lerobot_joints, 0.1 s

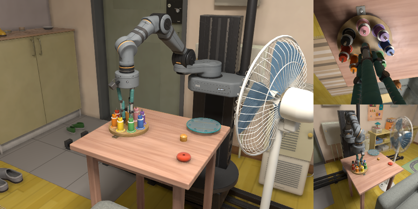R joints 42 -34 41 77 -20 73 115, 610 -171 62, 0 0 -100, -59 81 0, 25. Torso joints 626. Base. Camera 1534 492 550, -81 -46 -36, -49 87 0
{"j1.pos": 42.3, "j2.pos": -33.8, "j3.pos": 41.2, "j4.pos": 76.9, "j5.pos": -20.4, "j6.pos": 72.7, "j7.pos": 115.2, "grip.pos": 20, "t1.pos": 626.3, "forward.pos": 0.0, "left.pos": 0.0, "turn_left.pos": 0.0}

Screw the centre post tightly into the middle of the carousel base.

{"j1.pos": 40.0, "j2.pos": -30.9, "j3.pos": 40.6, "j4.pos": 78.0, "j5.pos": -20.2, "j6.pos": 72.1, "j7.pos": 141.8, "grip.pos": 15, "t1.pos": 626.3, "forward.pos": 0.0, "left.pos": 0.0, "turn_left.pos": 0.0}
